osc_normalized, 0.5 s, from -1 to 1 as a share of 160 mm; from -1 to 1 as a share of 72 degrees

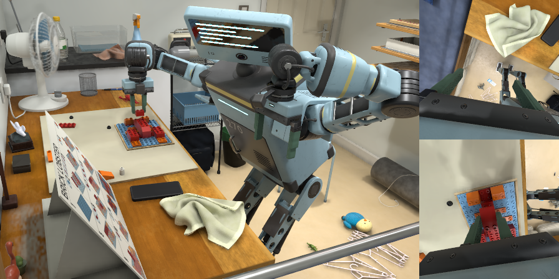R 386 -312 90, 0 0 -100, -98 18 0, 30. L 333 384 227, 0 0 -100, 0 -100 0, 110. Base. Camera 973 1022 645, -52 -74 -42, -83 55 5

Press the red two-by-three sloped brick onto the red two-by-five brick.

[0.002, -0.012, -0.041, 0.000, 0.000, 0.000, 1.00, 0.000, 0.000, 0.000, 0.000, 0.000, 0.000, -1.00, 0.000, 0.000, 0.000]
